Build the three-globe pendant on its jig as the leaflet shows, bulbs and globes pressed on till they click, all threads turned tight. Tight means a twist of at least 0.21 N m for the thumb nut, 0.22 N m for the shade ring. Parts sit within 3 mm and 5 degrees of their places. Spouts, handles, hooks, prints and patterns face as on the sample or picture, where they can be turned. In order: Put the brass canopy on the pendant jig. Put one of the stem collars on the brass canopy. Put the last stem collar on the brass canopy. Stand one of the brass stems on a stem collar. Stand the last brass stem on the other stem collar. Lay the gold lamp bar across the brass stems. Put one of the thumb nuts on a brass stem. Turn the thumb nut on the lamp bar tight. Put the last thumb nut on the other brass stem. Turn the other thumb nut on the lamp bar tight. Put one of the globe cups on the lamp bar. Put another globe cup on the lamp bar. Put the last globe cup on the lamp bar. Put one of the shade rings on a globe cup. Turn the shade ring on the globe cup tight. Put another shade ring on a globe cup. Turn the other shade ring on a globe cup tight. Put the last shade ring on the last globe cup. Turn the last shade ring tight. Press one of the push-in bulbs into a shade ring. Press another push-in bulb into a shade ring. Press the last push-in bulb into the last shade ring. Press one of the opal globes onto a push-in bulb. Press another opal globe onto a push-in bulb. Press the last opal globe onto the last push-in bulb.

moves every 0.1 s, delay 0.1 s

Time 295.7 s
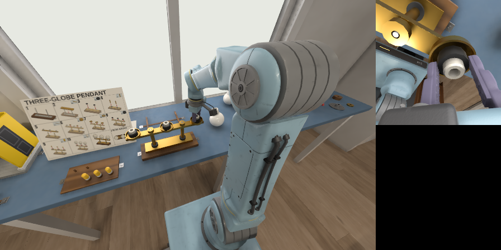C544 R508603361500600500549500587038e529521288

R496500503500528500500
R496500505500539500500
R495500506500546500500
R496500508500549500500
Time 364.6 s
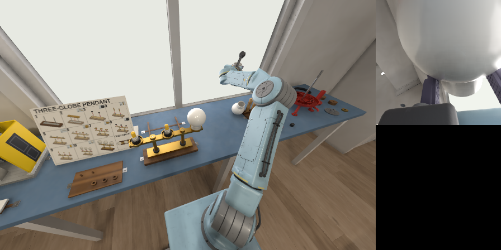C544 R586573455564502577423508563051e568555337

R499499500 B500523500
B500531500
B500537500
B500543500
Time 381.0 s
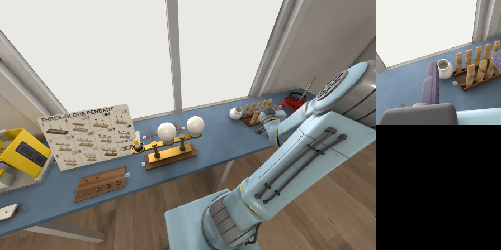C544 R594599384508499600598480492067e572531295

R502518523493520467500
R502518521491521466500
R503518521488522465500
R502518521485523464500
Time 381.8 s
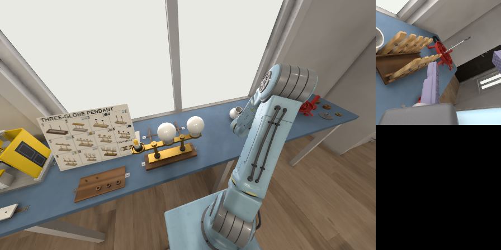C544 R597614402567498574518403481067e558544330

R501519518469525473500e475526538
R501518517468524477500e478528534
R501518517467523481500e481530532
R500519517466523484500e485533531
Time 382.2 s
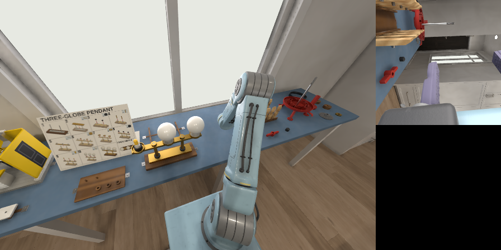C544 R597621410588497547482406528067e549555345

R500520518465523487500e495537530
R500521518465522490500e503542528
R500524519465522493500e501548528
R499523518471518496500
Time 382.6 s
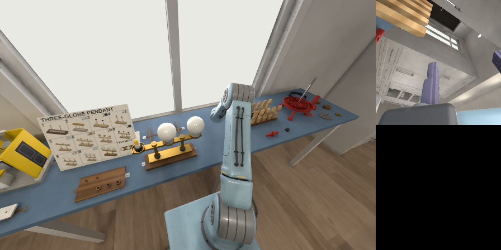C544 R597631418599497516486437577067e548574358

R499518515482510498500
R501510508492504499500
hold
R500501501
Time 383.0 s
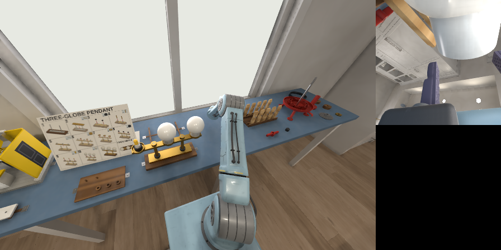C544 R597637423600497502497458591067e547584362

hold
R500500500
R500502501
R499507503
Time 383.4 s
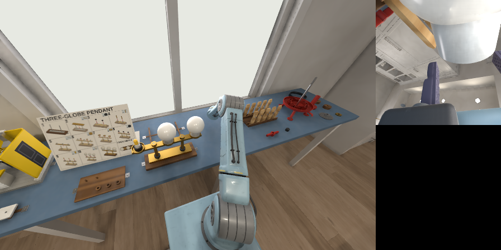C544 R597637423600497502496458591067e547584362

R499515507
R500523511
R500524512
R500518509
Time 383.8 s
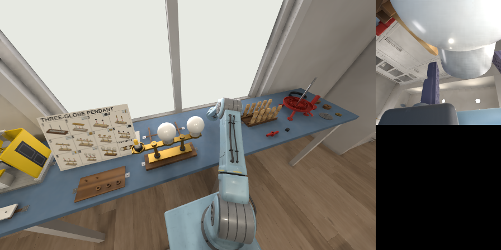C544 R597645427600497502496458591067e546593366

R500509506
R500502505
R500499505
hold
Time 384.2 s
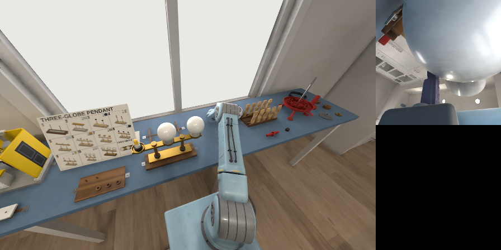C544 R597648430600497503496458590067e546597367

hold
R500500500500500500465
hold
hold
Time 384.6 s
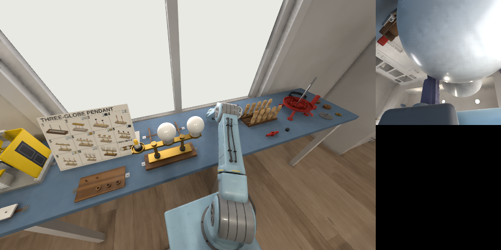C544 R597648430600497503496458590062e546597367

hold
hold
hold
hold
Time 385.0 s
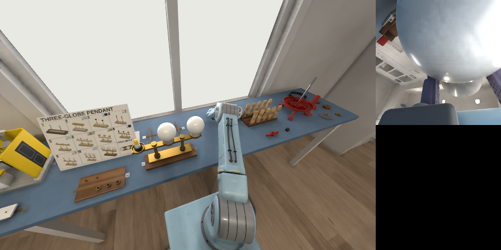C544 R597648430600497503496457590051e546597367

hold
R493496499
R486491498
R478479493
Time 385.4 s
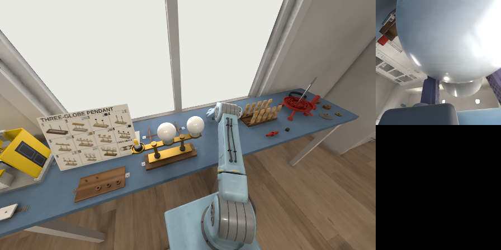C544 R595647430600497503496458591051e544595366

R473468487501500500500
R465460481e482457486
R460456478
R457454476
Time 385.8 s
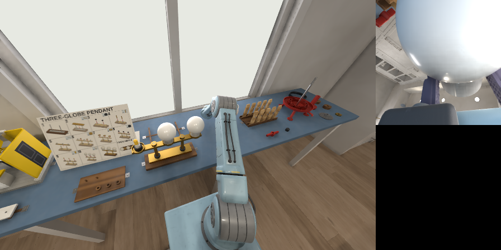C544 R582633424600497503496457590051e536578361

R456454475
R455456474501500500500
R454458474504499500500
R452459473511496501500e473463468
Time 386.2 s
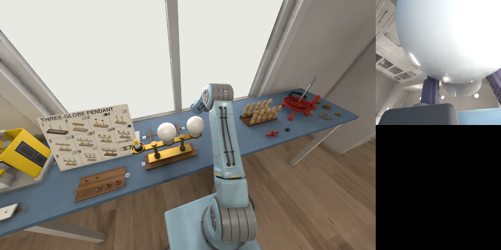C544 R563614413600497504496456590051e524560350

R451461473519492502500e475463464
R450463473525489503500
R450465474528487504500
R449467473531486507500
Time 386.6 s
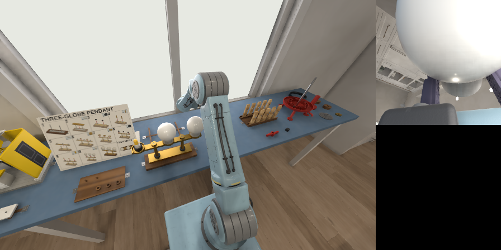C544 R542598402599498516487432572051e513545333

R448469472532485509500
R445472472534484512500
R445475472534483514500e488480460
R443477471535482517500e491483462
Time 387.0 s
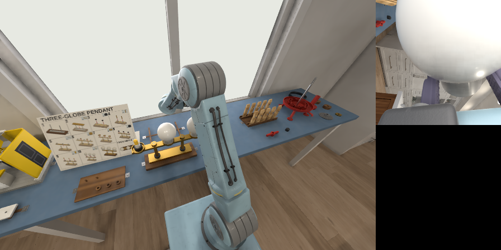C544 R519585390592498538487405527051e506534314

R443481471534482519500
R441485470533482522500
R441488469532482525500
R440492469530482527500
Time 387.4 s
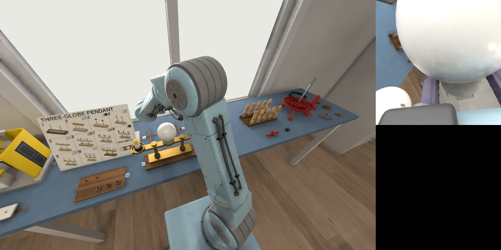C544 R494578377579499561516404477051e501530300

R439496469527483528500
R439503469524483528500
R440508469523483529500
R442515470520484529500e476508489
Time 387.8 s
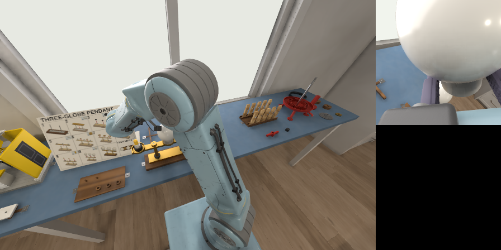C544 R468577363561499579560435453051e493530291

R443522470517485529500e472511491
R448531472514486527500e468515492
R453538474512487525500
R463544480508490521500
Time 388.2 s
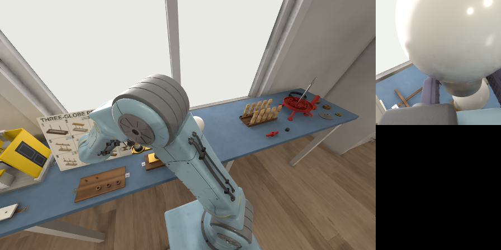C544 R444588351542499591588478458051e479537287

R472546485505492517500
R485536492503495509500
R495524497
R500512500500500500500
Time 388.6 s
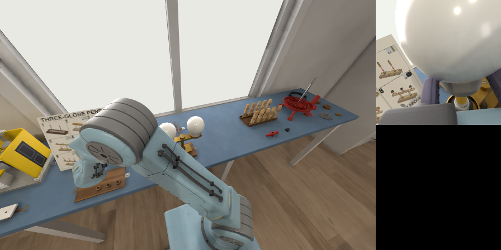C544 R434605345533499594594500467051e468545285

hold
hold
hold
R499507500
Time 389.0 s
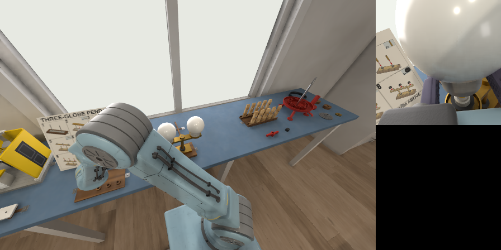C544 R434607345533500594594500467051e467545285

R499515500
R500525501e487514506
R500530500
R500526500
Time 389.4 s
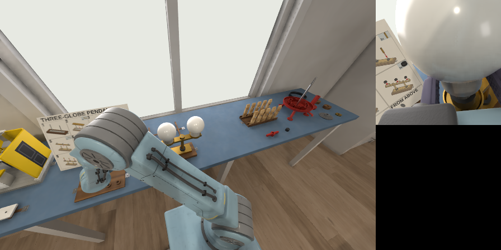C544 R433617346534499594594500466051e462551287

R500517500
R501511500499500500500
R500510500
R500508500
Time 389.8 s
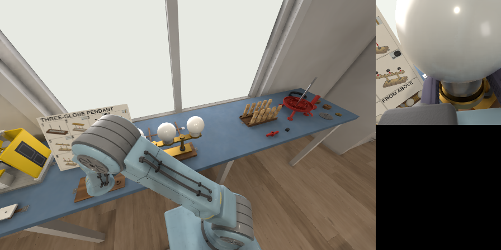C544 R433623346534500594594500466051e459554287

R500508500
R500507500
R500505500500500501500
R500506500499500502500
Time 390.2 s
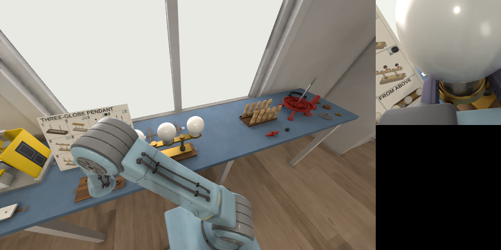C544 R433625346533500594594500467051e457556288

R500508500499500502500
R500510500499500503500
R499510500
R499511500
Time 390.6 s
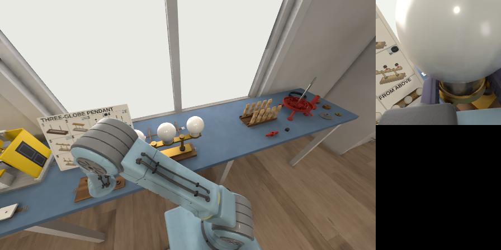C544 R433626346534500594594500466051e456556288

R499511500498500504500
hold
hold
R499507500499500502500
R499504500
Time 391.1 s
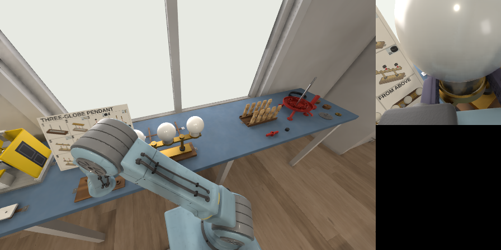C544 R433626346534500594594500466051e456556288

R499501500500500501500
R499500500
R499499500500500500500
hold
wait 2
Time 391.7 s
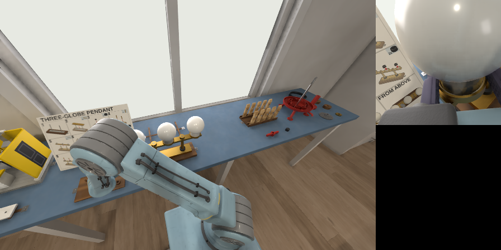C544 R434626346534500594594500466051e457556287

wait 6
R499498500
hold
hold
hold
R500500500
hold
hold
hold
R500500500500500500516
hold
hold
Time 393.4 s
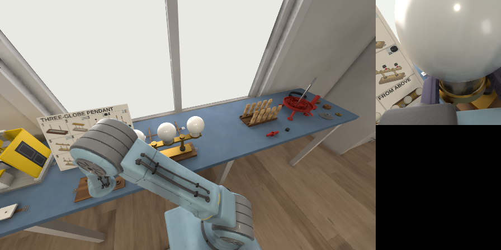C544 R434626346534500594594500466063e457556287

hold
R499500500
R496499501
R494499501
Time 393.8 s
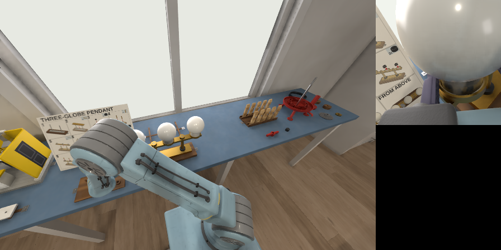C544 R433626346534500594594500466067e457556287

hold
hold
hold
R498500494
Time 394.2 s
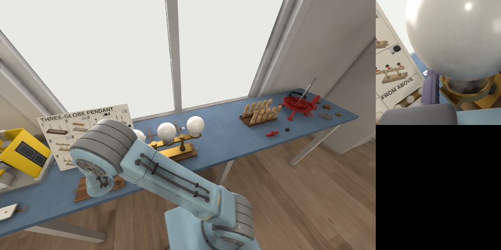C544 R432626346534500594594500466067e457557287

R494499485
R489497471
R486494460
R485490454
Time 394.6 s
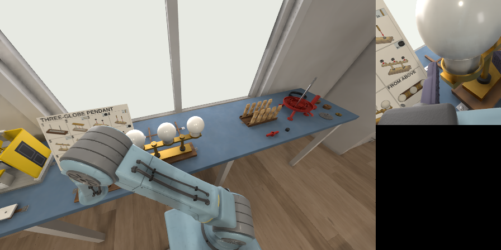C544 R428624334534500594594500466067e455557279

R485488456
R488491466e500499480
R493496479
R497499491
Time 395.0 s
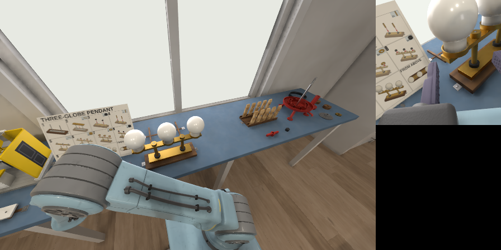C544 R422621319534500594594500466067e455556269

hold
hold
hold
hold
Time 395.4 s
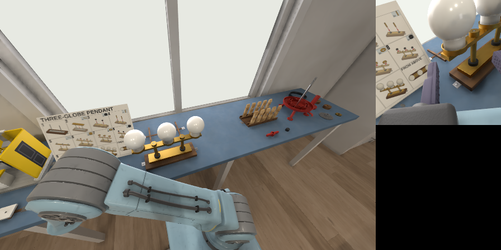C544 R422620319534500594594500466067e455556269

hold
hold
hold
hold
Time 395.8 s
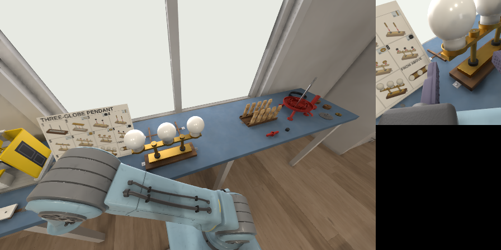C544 R422620319534500594594500466067e455556269

hold
hold
hold
hold
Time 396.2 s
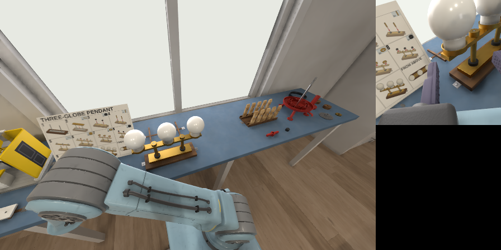C544 R422620319534500594594500466067e455556269

done
